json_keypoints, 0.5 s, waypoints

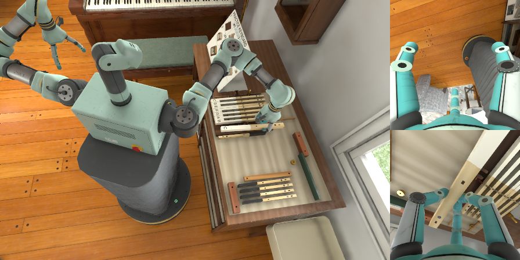R 286 -557 143, -4 1 -100, 93 36 -4, 14, tips 0 -22 146, 5 10 141, -6 10 141. L 289 454 300, 0 0 -100, 64 -77 0, 142, tips 0 82 147, 71 -41 147, -71 -41 147. Base. Camera -339 -325 1082, 47 8 -88, 27 -96 5
{"right": {"points": [291.3, -557.8, 262.5, 270.3, -562.8, 143.2, 302.2, -550.6, 142.0], "thumb": [0.0, -22.2, 145.7], "index": [5.4, 10.1, 141.4], "middle": [-5.8, 10.1, 141.0]}, "left": {"points": [289.4, 454.0, 420.3, 341.2, 391.6, 300.3, 236.9, 515.7, 300.2], "thumb": [0.0, 82.0, 146.6], "index": [71.1, -41.0, 146.5], "middle": [-71.1, -41.0, 146.5]}, "base": [0.0, 0.0, 0.000]}

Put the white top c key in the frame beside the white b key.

{"right": {"points": [362.5, -526.2, 214.8, 347.2, -528.7, 95.4, 365.5, -520.7, 94.5], "thumb": [0.0, 4.7, 131.5], "index": [-12.3, -7.2, 125.5], "middle": [11.0, -6.2, 126.0]}, "left": {"points": [289.8, 454.7, 419.8, 341.6, 392.4, 299.8, 237.2, 516.4, 299.8]}}
